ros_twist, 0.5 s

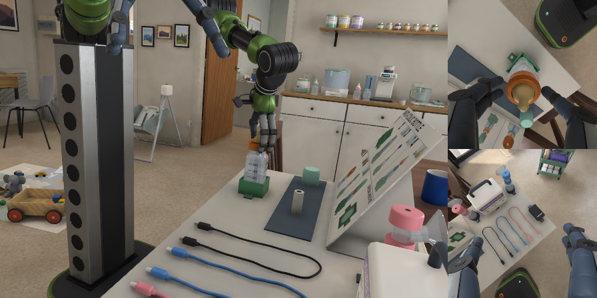R 550 -492 379, 43 -25 -87, -50 -87 0, 126, tips 0 -75 146, 12 74 147, -12 74 147. L 522 -37 145, 2 1 -100, -66 75 0, 61, tips 0 40 145, 12 -39 146, -12 -39 147. Camera 805 -854 369, -41 87 -28, 89 45 7

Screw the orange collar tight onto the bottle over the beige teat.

right_twist: {linear: {x: 0.000, y: 0.000, z: 0.000}, angular: {x: 0.00, y: 0.00, z: 0.00}}
right_gripper: {position: 0.126}
right_thumb: {thumb_x: 0.000, thumb_y: 0.000, thumb_z: 0.000}
right_index: {index_x: 0.000, index_y: 0.000, index_z: 0.000}
right_middle: {middle_x: 0.000, middle_y: 0.000, middle_z: 0.000}
left_twist: {linear: {x: 0.000, y: -0.001, z: 0.001}, angular: {x: 0.00, y: 0.00, z: 2.15}}
left_gripper: {position: 0.062}
left_thumb: {thumb_x: 0.000, thumb_y: 0.000, thumb_z: 0.000}
left_index: {index_x: 0.000, index_y: 0.000, index_z: 0.000}
left_middle: {middle_x: 0.000, middle_y: 0.000, middle_z: 0.000}
